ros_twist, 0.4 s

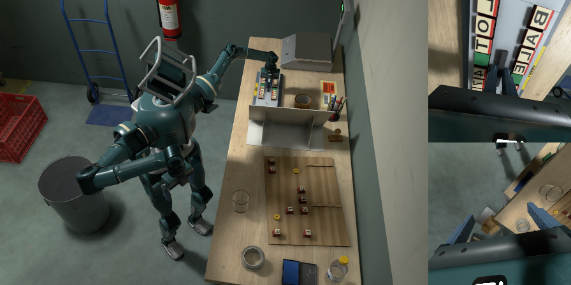R 360 -209 346, 0 0 -100, 0 100 0, 110. L 6 776 52, 1 0 -100, -81 -59 -1, 12. Base. Camera 1047 -642 1560, -48 44 -76, 69 72 -3

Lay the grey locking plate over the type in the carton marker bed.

right_twist: {linear: {x: 0.000, y: 0.000, z: 0.000}, angular: {x: 0.00, y: 0.00, z: 0.00}}
right_gripper: {position: 0.110}
left_twist: {linear: {x: 0.001, y: 0.001, z: -0.010}, angular: {x: 0.00, y: 0.00, z: 0.00}}
left_gripper: {position: 0.022}
cmd_vel: {linear: {x: 0.000, y: 0.000}, angular: {z: 0.000}}
